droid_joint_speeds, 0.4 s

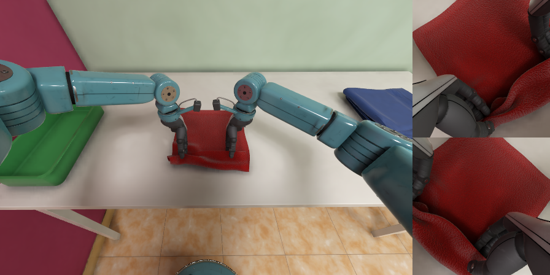R joints 77 21 -71 79 74 -96 57, 488 -83 836, -69 9 -72, 73 0 -69, 16, tips 15 31 124, 21 63 125, 4 62 125. L joints 102 20 -111 79 104 -70 59, 486 79 834, -69 -9 -72, -72 -1 69, 11, tips 15 -34 124, 21 -59 125, 4 -60 125. Torso joints 242. Base. Head 0 50. Camera 172 0 1291, 64 0 -77, 0 -100 0

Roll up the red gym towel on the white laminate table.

[-0.01, 0.10, -0.01, 0.28, -0.15, 0.08, 0.14, 0.78, 0.000, -0.007, -0.001, -0.001, 0.007, -0.001, 0.000, 0.008, 0.000, 0.13, 0.10, -0.09, 0.38, -0.29, 0.23, 0.31, 0.79, 0.000, 0.016, 0.001, 0.000, -0.016, 0.000, 0.000, -0.013, 0.000, -0.001, 0.000, 0.000, 0.000, 0.00, 0.00]
